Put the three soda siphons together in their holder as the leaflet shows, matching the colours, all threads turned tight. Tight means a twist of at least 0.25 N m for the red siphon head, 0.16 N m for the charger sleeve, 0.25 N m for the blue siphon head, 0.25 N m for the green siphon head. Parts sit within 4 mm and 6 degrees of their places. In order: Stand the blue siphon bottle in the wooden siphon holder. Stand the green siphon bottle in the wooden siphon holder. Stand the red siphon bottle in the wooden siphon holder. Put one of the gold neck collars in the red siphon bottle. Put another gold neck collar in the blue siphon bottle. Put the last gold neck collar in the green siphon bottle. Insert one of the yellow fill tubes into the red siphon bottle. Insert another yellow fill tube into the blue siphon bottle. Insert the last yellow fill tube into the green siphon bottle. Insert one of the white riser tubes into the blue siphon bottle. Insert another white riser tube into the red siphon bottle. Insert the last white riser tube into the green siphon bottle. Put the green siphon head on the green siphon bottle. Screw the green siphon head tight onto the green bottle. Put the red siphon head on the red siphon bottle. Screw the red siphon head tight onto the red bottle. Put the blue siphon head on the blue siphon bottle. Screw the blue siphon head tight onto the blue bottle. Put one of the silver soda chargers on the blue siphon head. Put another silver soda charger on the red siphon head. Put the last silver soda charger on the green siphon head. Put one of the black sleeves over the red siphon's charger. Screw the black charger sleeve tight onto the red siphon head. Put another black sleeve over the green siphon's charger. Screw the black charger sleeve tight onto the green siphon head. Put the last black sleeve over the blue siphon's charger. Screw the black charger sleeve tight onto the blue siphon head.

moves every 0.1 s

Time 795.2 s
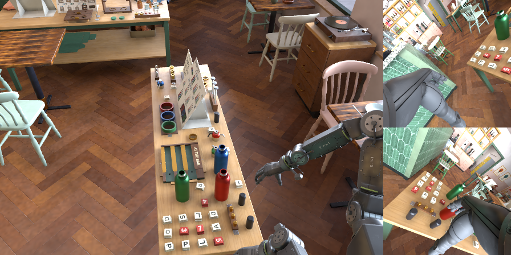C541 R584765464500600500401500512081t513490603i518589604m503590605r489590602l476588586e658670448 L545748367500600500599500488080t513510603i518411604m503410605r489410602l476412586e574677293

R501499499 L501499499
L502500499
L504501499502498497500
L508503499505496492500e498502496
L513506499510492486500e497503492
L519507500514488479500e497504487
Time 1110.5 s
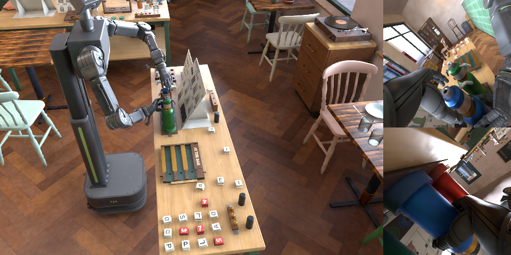C541 R462797643599500511489500599064t513502604i517578605m503578605r489579602l476579590e404752556 L461764644510598483451520585070t513502605i520419606m505419605r492467555l482467549e419716739

L496482503486500492500l501500501e483502518
L499486503488498494500e485504513
L509491505493487496500
L522496509496474497500
L536498507498463498500
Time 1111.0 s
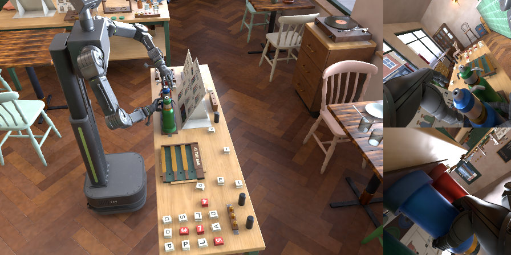C541 R462797643599500511489500599064t513502604i517578605m503578605r489579602l476579590e404752556 L465760646521594474441533574070t513502605i520419606m505419605r492467555l482467550e412721744

L543498502499459499500
L541498488500466499500
L534499475500477499500e519522454
L518504463e519517455
L502510457e514516458
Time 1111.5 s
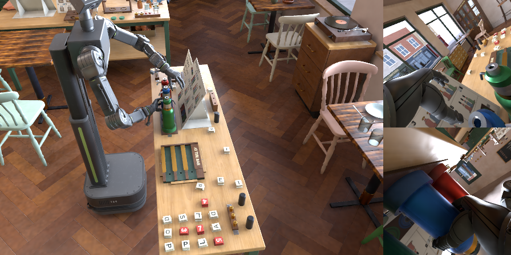C541 R462797643599500511489500599064t513502604i517578605m503578605r489579602l476579590e404752556 L478760639529594482420534549070t513502605i520419606m505419605r492467555l482467550e416733729

L485514459
L471514466
L464510479
L461506491
L465502502
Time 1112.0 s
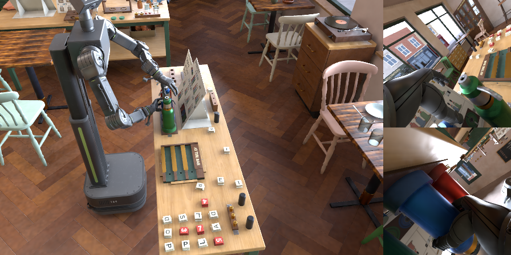C541 R462797643599500511489500599064t513502604i517578605m503578605r489579602l476579590e404752556 L467765629530594483419534548070t513502605i520419606m505419605r492467555l482467550e414740720

L470501509
L480500509
hold
L495500503
Lt499502500
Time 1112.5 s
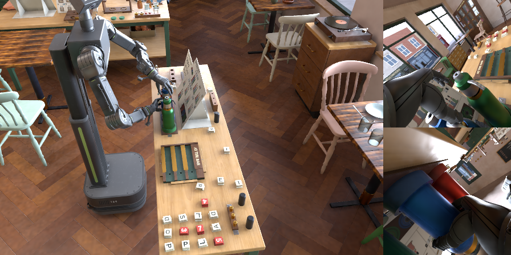C541 R462797643599500511489500599064t513502604i517578605m503578605r489579602l476580590e404752556 L461765632530594483419534548069t513501605i520419606m505419605r492467555l482467550e410742723

hold
hold
Lt499502499
hold
L496500505t499503499
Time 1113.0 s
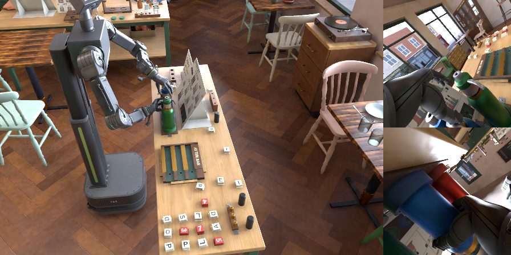C541 R462797643599500511489500599064t513502604i517578605m503578605r489579602l476580590e404752556 L461765632530594483419534548069t513501605i520419606m505419605r492467555l482467550e410742723

L491500514
L491500525e489493525
L495499536e487488534
L506499539e489483535
L519500538e494481530
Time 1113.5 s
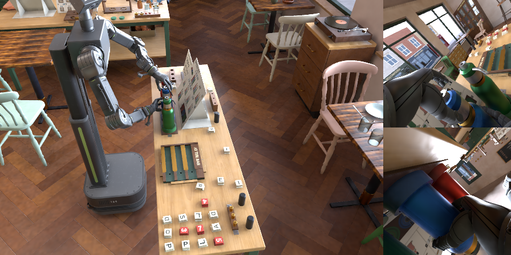C541 R462797643599500511489501599064t513502604i518578605m503578605r489579602l476580590e404752556 L461765643530594483419534548071t513502604i520419606m505419605r492467555l482467550e406739733

L531500529e502482518
L540500516e512485505
L542499500e520490490
L539498483e525495477
L530499470t498498500e525500468
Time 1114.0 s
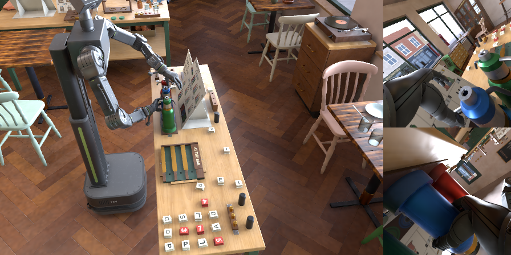C541 R462797643599500511489500599064t513502604i517578605m503578605r489579602l476579590e404752556 L476765645529594483419534548074t513506604i520419606m505419605r492467555l482467550e411734734

L517499460
L500499457t499496501
L483499458t500496501
L469499467t502496501
L459500480
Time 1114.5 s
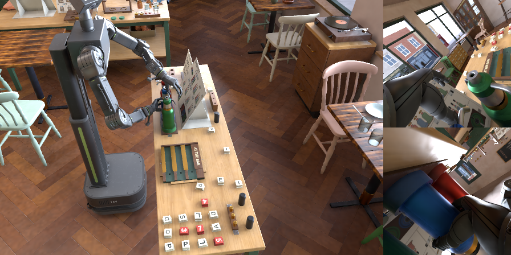C541 R462797643599500511489500599064t513502604i517578605m503578605r489579602l476579590e404752556 L473765630530594483419534548068t509500605i520419606m505419605r492467555l482467550e416738721

L456500497t504499500e485512505
L457500513t504501500e481507519
L466500528t504502500e479501531
Rt500534495m501491499r500494501l500498501 L478500539t503504500e479495538
L494500543e482488539
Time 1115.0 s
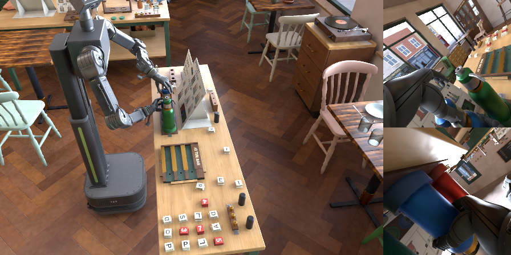C541 R462797643599500511489500599064t512502604i517578605m504578605r489579602l476580590e404752556 L460765638530594483419535548068t515500605i520419606m505419605r492467555l482467550e409741728

L510500542t500504499e488483535
Ri500482500r500495500l501498501 L524500534t498504499e497481525
L536500523t497504499e507483512
L542499508t496502500e517487497
L542499491e523493482
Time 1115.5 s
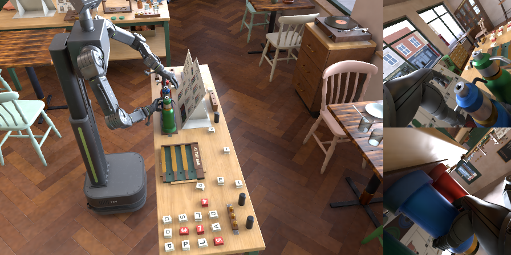C541 R462797643599500511489500599063t512502604i518578605m504579605r489579602l476580590e404752556 L471766648529594483419534548074t515505604i520419606m505419605r492467555l482467550e408734736

L535499476t496499500e526498471
L523499463t497497500e524503464
L507499457t497496500
L491499456t499495501
L476499463t501495501
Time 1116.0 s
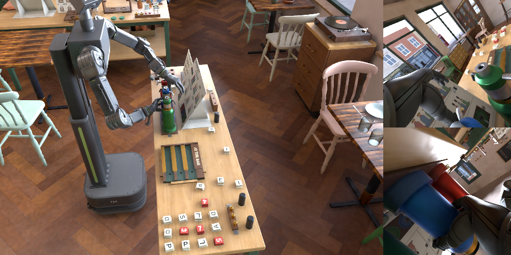C541 R462797643599500511489500599063t512502604i518578605m504578605r489579602l476580590e404752556 L477766634529594483419534548071t509503604i520419606m505419605r492467555l482467550e416736724

L463499474
L457500490t504498501
L455500506t504500500e482510513
L461500522t504501500e480504526
L471500534t503503500e479497535
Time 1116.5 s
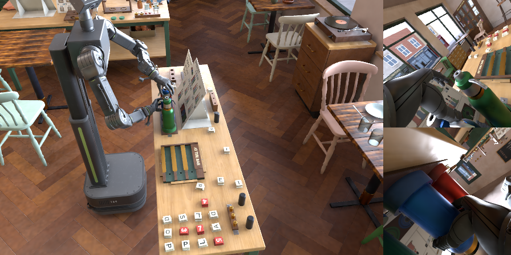C541 R462797643599500511489500599063t512502604i518578605m504579605r489579602l476580590e404752556 L462766633530594483419535548066t513498605i520419606m505419605r492467555l482467550e411741724

L487501542t502505500e481491539
L503500543t501505499e485485538
L519500538t500504499e493482530
L532499529t498504499e503481518
L539500514t497503499e512485503
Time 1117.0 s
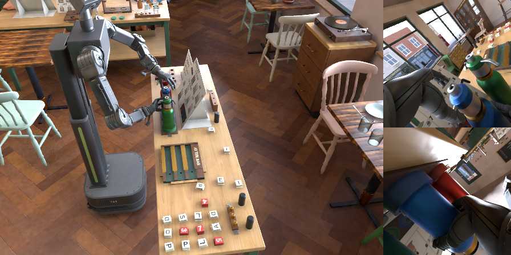C541 R462797643599500511489500599063t512502604i518578605m504579605r489579602l476580590e404752556 L466766648530594483419534548072t516504604i520419606m505419605r492467555l482467550e407736737

L542499498e521490488
L538499482t496500500e525496475
L529499469t496498500e525501466
L516499461t497497501e521506463
L500499458t498496501e515509464
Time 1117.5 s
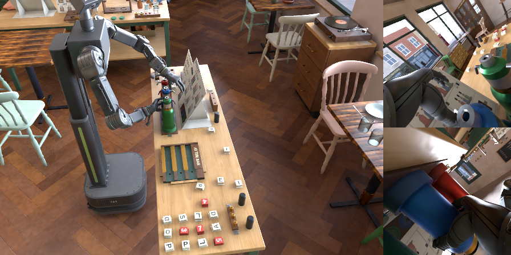C541 R462797643599500511489500599063t512502604i518578605m504579605r489579602l476580590e404752556 L479766639529594483419534548074t511506604i520419606m505419605r492467555l482467550e415734728

L488499462t500495501
L480499470t501495501
L477499479t503496501
Rt501533495m500491499r501494500 L477499487
L482493493t503496500i500504500m500505500
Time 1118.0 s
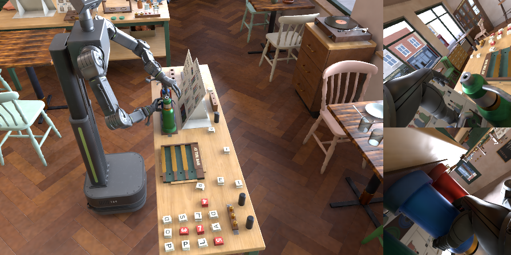C541 R462797643599500511489500599063t512502604i518578605m503578605r489579602l476580590e404752556 L472766629530594483419534548067t510499605i520419606m505419605r492467555l482467550e416738720

L489482496
L494475503501500503500i500504500m500505500
L493474512504502507500i500500499m500501500
L488481523508504513500t501492500i500504500m500504500r500500499l500500499e513474517
L482492531512505518500t501499500i500502500m500501500r500499500l500501500e511472522
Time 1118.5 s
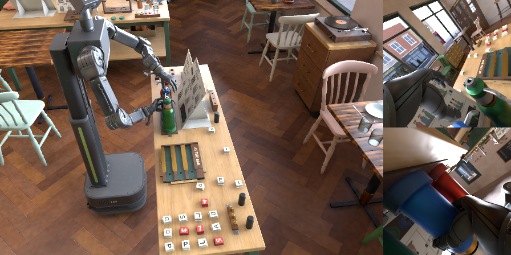C541 R462797643599500511489500599063t512502604i518578605m503579605r490579602l476580590e404752556 L468759633521597487418525551055t513493605i520425605m505426605r492467555l482467550e418734722

L479501534513506520500t500501500l500501500e507474522
L480506532512506519500r500500501l500500501e505476521
L484505525510504515500l500499500e505479516
L490503515e505485508
hold
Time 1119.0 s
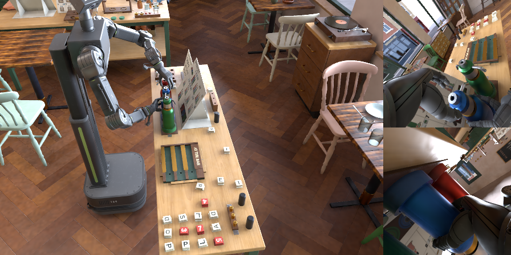C541 R462797643599500511489500599063t512502604i518578605m504579605r490579602l476580590e404752556 L461760643501600500418501558058t513496605i520425605m505426605r492466556l482467550e421726729

hold
hold
hold
L499504500500494500500e502498499
L499509500500488500500e504497497
L499516500500484500500e505497495
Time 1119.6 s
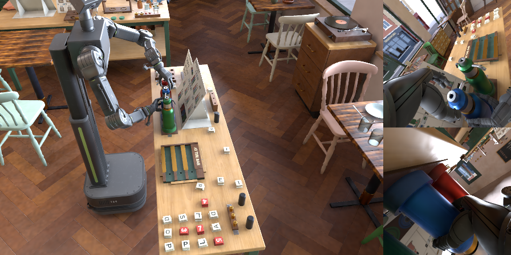C541 R462797643599500511489500599063t512502604i518578605m504579605r490579602l476580590e404752556 L461762643500600500416500554058t513496605i520425605m505426605r492466556l482467550e422724729

L499522500500483500500e504499494
L499525500e501503495
L499525500500493500500t500498500i500503500m500503500e498506497
Rt502533495 L498518500t500496500i500505500m500505500
Lt500496500i500505500m500505500
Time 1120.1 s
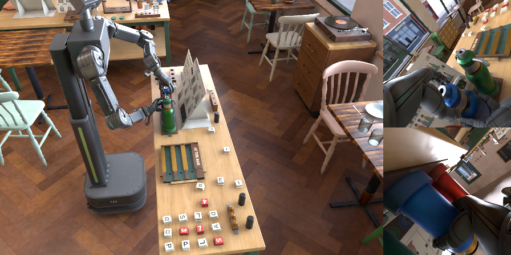C541 R462797643599500511489500599063t512502604i518578605m504579605r490579602l476580590e404752556 L461770643500600500409500540053t513494605i520428605m505428605r492466556l482467550e422725727

Lt500496500i500505500m500505500
Lt500496500i500505500m500505500
Lt500496500i500505500m500505500
Lt500496500i500499500m500501500
Lt500495499i500503499m500503499
Lt501481497i499510499m500509498r500500498l500500498
Lt502469492i499517497m500516495
L499499500500502499500t503466489i498518496m499518494r500500497
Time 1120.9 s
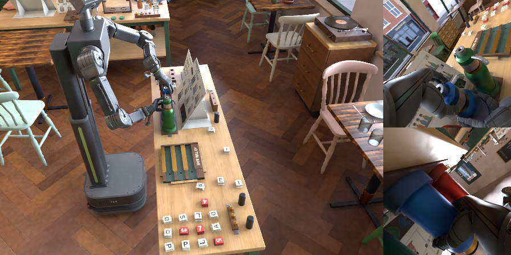C541 R462797643599500511489500599063t513503604i518578605m504579605r490579602l476580590e404752556 L461772644500600500408500540041t513487604i520434605m505434605r492466554l482467549e422726727

L499499500500513499500t503465489i498520496m499520494l501500498
L499499500500526500500r500500498
L499499501500540500500r500500498l501500498
L499500501500550500500t502465488r500500498l500500498
L499500501499556500500
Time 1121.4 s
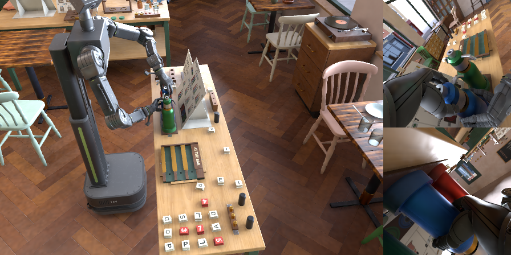C541 R462797643599500511489500599063t513503604i518578605m504579605r490579602l477580590e404752556 L461772643500600501429499570039t514487605i520435605m504435605r492466551l483467546e423720731

L499500501499558500500r500500498l500500498
L500500501499558500500
L501499501499557500500
L501499500498554500500t501465488r499499498l500499499
L500499500498547501500
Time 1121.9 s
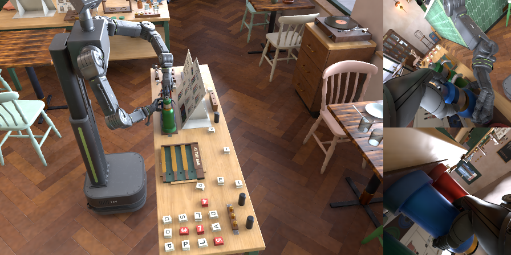C541 R462797643599500511489501599063t513503604i518579605m504579605r490579602l477580590e404752556 L461772644501600501498499600039t516486604i520434605m504435605r492466549l482466544e427712729

L498499500498533501500
L498499500499519501500t497466488i499521495r500499499l500499499
hold
Lt494466488r500499499
hold
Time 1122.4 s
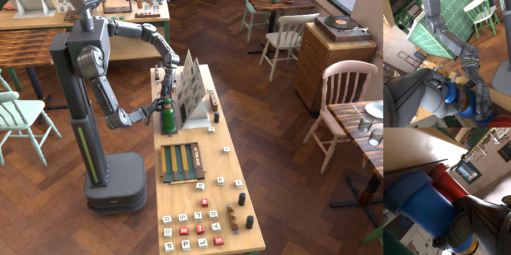C541 R462797643599500510490501599063t513503604i518579605m504579605r490579602l477580590e404752556 L462772643500600499526500597039t518487604i519434605m503436605r492465547l482465543e429713725

Lt493466488m502518494r500499500
L498499501500503500500
L498499501500509500500t492466488
L497499501500516500500
L498499501500521500500t491465488
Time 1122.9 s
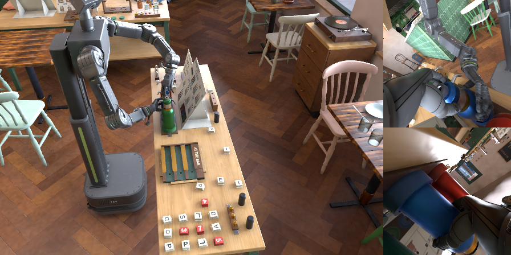C541 R462797643599500510490501599063t512503604i518579605m504579605r490579602l477580590e403752556 L461771643500600499532501595039t517487604i520434606m505436605r492464547l482465543e430714724

L498499500500522500500
L498499500501518500500
hold
Lt489465487
hold
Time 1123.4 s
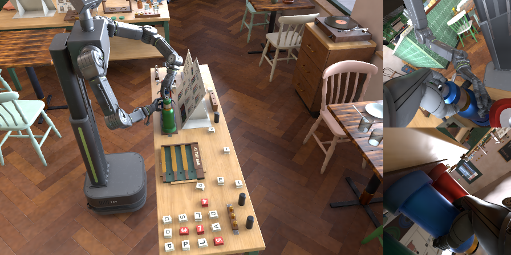C541 R462797643600500510490500600063t512503604i518579605m503579605r490580602l477581590e403752556 L461771643500600500550500587038t514486604i520434606m505437605r492464547l482465543e431714720

hold
L498499502500502500500t495467488
Rt503532496i499482500r500493501l501498501
hold
Rt503525499i499486501m500493500r500495501 Lt497475493i499516497m500513496
Rt501508500i500495500m500498500r500498500l500499500 Lt498491499i500505500m500505499
Rt500499500i500501500m500501500r500501500l500501500 Lt500501500i500499500m500499500
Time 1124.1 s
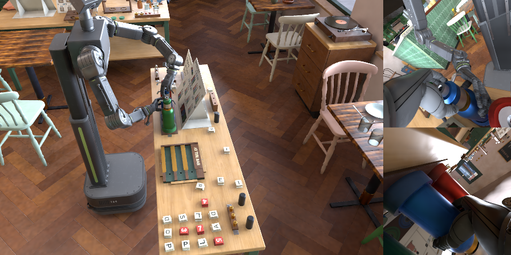C541 R461797643599500510490500599065t512502604i518579605m503579605r489580602l477581589e403752556 L461771643500600499550501587039t513486604i520433606m504436606r492464547l482465543e431714720

Rt500499500m500501500 Li500499500
Rt500499500i500501500m500502500r500502500l500501499 L498500501t500502500i500499500m501498500
Rt500498500i500501500m500502500r500502500l500502499 Lt500502500i500499500m501498500
Rt500494500i500505500m500505500r500505500l500503498 Lt500506500i500495500m501496500r500501501l500501501
Rt501490499i500508499m500508500r500507500l501504498 Lt500509499i500490499m500491499r500502503
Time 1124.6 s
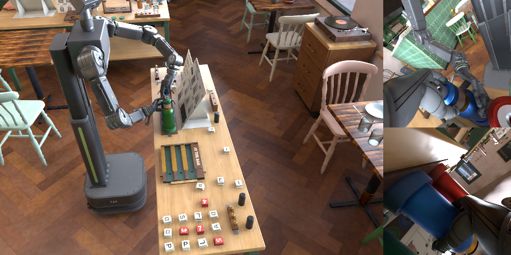C541 R462797643599500511489500599073t512498604i518584605m503583605r489584602l476583589e404752556 L461771643500600500551500586047t512490604i520430606m505431606r492464547l482465543e431714719

Rt501493500m500505500r500505500l501505497 Lt500507500i500493500m500490499r500501505l500502504
Rt501497500i500501500m500501500r500501500l500506496 Lt500503500i500498500m500496500r500501504
R497499500i500498501l499503498 L499497500i500503500
R489499499t500501500r500499500l499501499 L499487500m500502500r500500502l501500501e503491501
R478499498t500501500l499500500 L499475501r500500502l501500501e504485504
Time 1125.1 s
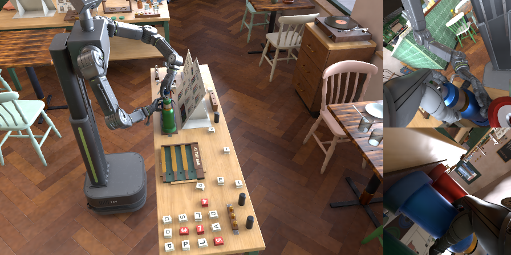C541 R461797643599500511489500599081t513491604i518588605m503587605r489588602l477585587e403752556 L461771643500600500551500586059t512497604i520425605m505425605r492466552l482467547e431713720

R466500496 L498462503500499500500l500500501e503480509
R459499496 L497455509500498500500t501496500i500503500m500503500r500500502l500500503e501477515
R460500496e486501492 L492459526500494500500t501491500i500508500m500508500
R466499497 L489469544500489500500t500487500i500512500m500512500
R477499498 L486481560500485500500t500488500i500511500m500512500
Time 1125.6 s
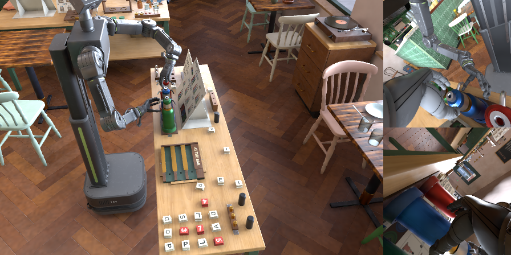C541 R447797641599500511489500599081t513492604i518587605m503587605r489587602l477584588e398753552 L460756650501600500547500588043t513488604i520433605m505433605r492466555l482467550e430705729

L484491569500483501500t500492499i500503499m500503499
L483499572500482501500t500501500i500502500m500501500
R498500500 L482505572500481501500t500501500m500501500e448495555
L482512571500481501500t501488498i499507499m500508499r500500499l500500499e445494550
L482519570500482501500t500499500i500502500m500501500r500500501l501500500
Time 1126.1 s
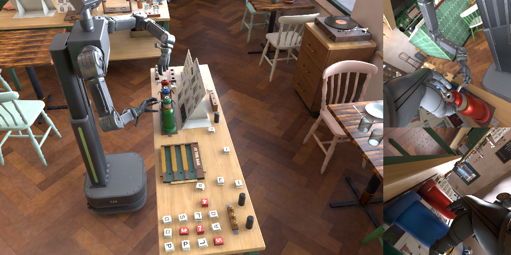C541 R444797641599500511489500599081t513492604i518587605m503587605r489587602l477585588e396753552 L454755677501600499524500597028t513481604i520440605m505440605r492466555l482467550e411703752

L483525568501483501500t500495499i500504499m500503499r499500500
L483530567501483500500t499504501i501498501m500498501r500500501l500500501
L484533566501483500500
L484534565501483500500t500503501
L484534564501484500500
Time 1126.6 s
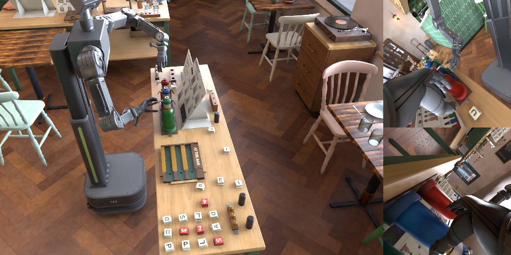C541 R444797641599500511489500599081t513492604i518587605m503587605r489587602l477585587e397753552 L448767704500600499500501600027t512480604i520440606m505440605r492466556l482467550e391703764

L484534564501484500500
L484535564501484500500
L485535564501483500500
L485535564501483500500
L484535564501483500500
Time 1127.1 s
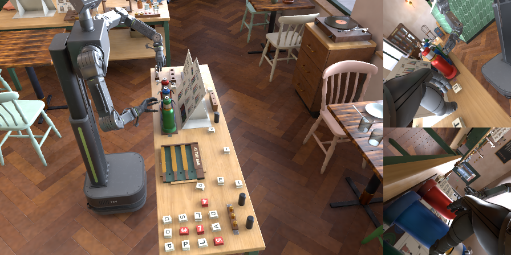C541 R444797641599500511489500599081t513492604i518587605m503587605r489587602l477585587e397753552 L443781729500600499478501597028t513481605i520440606m505440605r492466556l482467550e377703768

L484535565501484500500e487500502
L484534564501484500500
L485533563501484500500
L486532558501485500500
L488528547501487499500
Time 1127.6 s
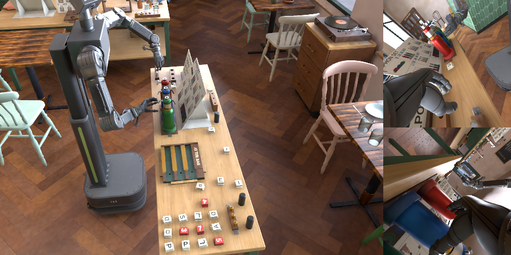C541 R444797641599500511489500599081t513492604i518587605m503587605r489587602l477585587e397753552 L438795754500600499457501590028t513481605i520440606m505440605r492466556l482467550e374705769

L491522534501491499500
L494514520501494500500
hold
L498502503501499500500
hold
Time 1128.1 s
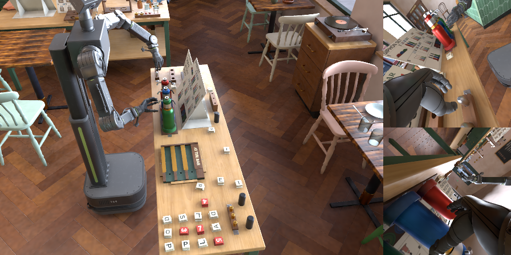C541 R444797641599500511489500599081t513492604i518587605m503587605r489587602l477585587e397753552 L435801764500600500449500586028t513481605i520440606m505440605r492466556l482467550e374708768

hold
hold
L497508499
L494516499
L494523498
L495524499
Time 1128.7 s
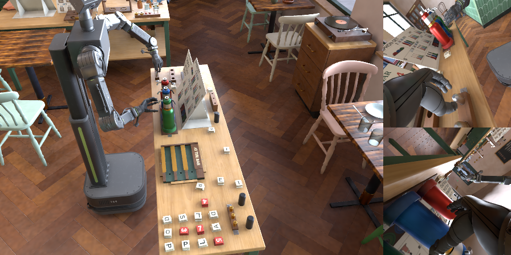C541 R444797641599500511489500599081t513492604i518587605m503587605r489587602l477585587e397753552 L434806764500600500450500586028t513481605i520440606m505440605r492466556l482467550e375710767

L497521499
L499516498
L499510499
hold
L499501499
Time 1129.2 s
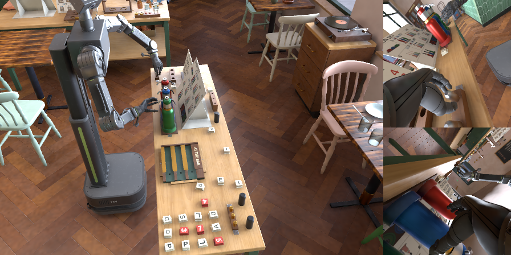C541 R444797641599500511489500599081t513492604i518587605m503587605r489587602l477585587e397753552 L434811764500600500450500586028t513481605i520440606m505440605r492466556l482467550e377715765

Lt500497500i500504500m500503500
Lt500494500i500506500m500505500
Li500506500m500505500
Lt500495500i500507500m500505500
Lt500496500i500506500m500505500
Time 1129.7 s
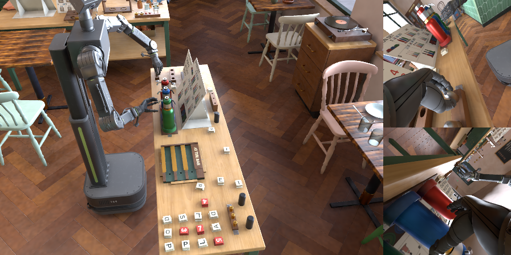C541 R444797641599500511489500599081t513492604i518587605m503587605r489587602l477585587e397753552 L434811764500600500450500586015t513475605i521448606m505447606r492466556l482467550e377715765

Lt500496500i499507500m500505500
Lt500501500i499501499m500506500
Lm500506500
Lt501493498i499506498m500501499l500500499
Lt501486497i499508499m500501498r500500498l500500498
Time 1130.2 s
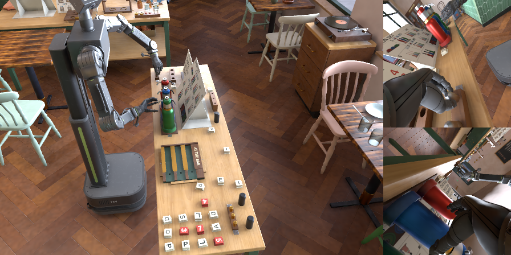C541 R444797641599500511489500599081t513492604i518587605m503587605r489587602l477585587e397753552 L434811764500600500450500586012t513476605i520451606m505451606r492466556l482467550e377715765

L499497499t501484496i499508499m500502498l501500498
L499488499t501486496i499508497m500504497r500500497l501500498
L499476499i498510496m500506497l501500498
L500462499r500500498
L500452496t503487496i498509497r500500498l500500498
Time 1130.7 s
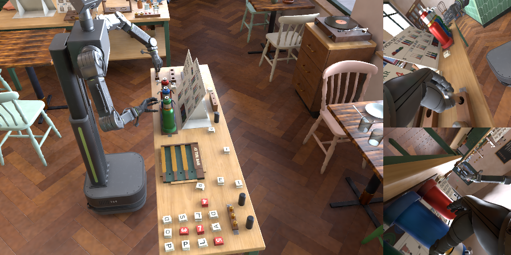C541 R444797641599500511489500599081t513492604i518587605m503587605r489587602l477585587e397753552 L434804764500600500449500586010t511474605i521451606m505450605r492466552l483467547e374711767

L502449486t503486496r500500498
L505450473t503485495i498509497m499506497r500500498l500500498
L509455459t503483494i497510496m499507497r500500498
L512459447r500500498l500499498
L513463440i497511496r500499498
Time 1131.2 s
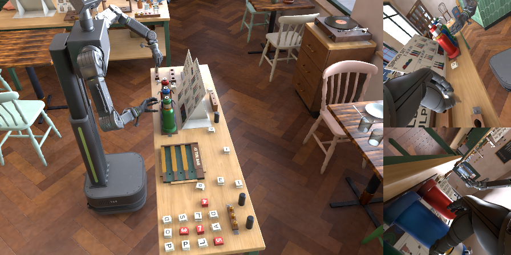C541 R444797641599500511489500599081t513492604i518587605m503587605r489587602l477585587e397753552 L437786751500600501449500586010t512473604i520450606m505451605r492466549l482467544e368700770

L514464437
L514464436
L514464435
L514465435r499499499l500499499
L514465435
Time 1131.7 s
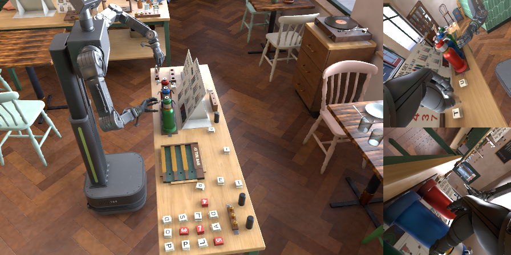C541 R444797641599500511489500599081t513492604i518587605m503587605r489587602l477585587e397753552 L443772726500600501450500586010t512473604i520450606m505451605r492465548l482465543e369698770

L514465436
L513465436e529506495
L514464436e535505493
L513465436
L514465436
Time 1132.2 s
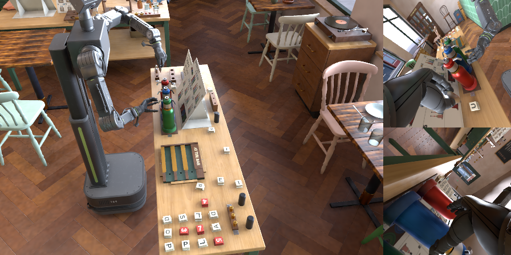C541 R444797641599500511489500599081t513492604i518587605m503587605r489587602l477585587e397753552 L448759701500600500450500586010t512473604i520450606m505451605r491465547l482465543e380701768

L513465436
L514466435
L514467435
L514471433e558502469
L514474432
